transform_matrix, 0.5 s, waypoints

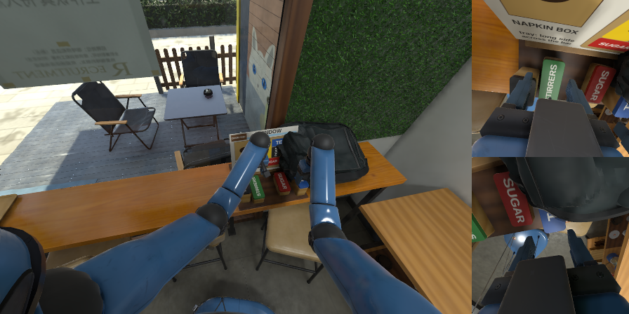R 623 -240 1071, 1 0 -100, 30 -95 0, 62. L 643 -11 1070, 15 4 -99, 28 -96 0, 64. Base. Camera 109 9 1741, 68 8 -73, 12 -99 0
right matrix: 0.953 0.303 0.010 0.623 0.303 -0.953 -0.001 -0.240 0.009 0.004 -1.000 1.071; gripper: 0.062
left matrix: 0.950 0.278 0.146 0.643 0.275 -0.961 0.039 -0.011 0.151 0.003 -0.989 1.070; gripper: 0.064
base: 0.000 0.000 0.000

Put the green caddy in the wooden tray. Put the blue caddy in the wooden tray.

right matrix: 0.947 0.321 0.003 0.636 0.321 -0.947 -0.001 -0.247 0.002 0.002 -1.000 1.047
left matrix: 0.944 0.299 0.142 0.662 0.296 -0.954 0.043 -0.014 0.148 0.002 -0.989 1.023
